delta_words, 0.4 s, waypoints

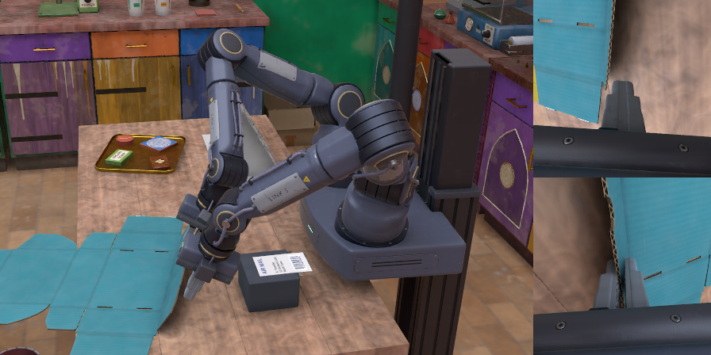R -164 873 1426, -43 90 4, -90 -44 5, 5. L -131 829 1189, -39 91 16, 92 40 -1, 0. Base. Camera 923, 1 44 90, 100 -2 0

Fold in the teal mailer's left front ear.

R right 1 up 2 away 2 tipnear 1 tipright 2 close 5 L right 5 down 1 away 14 ccw 1 B500500500
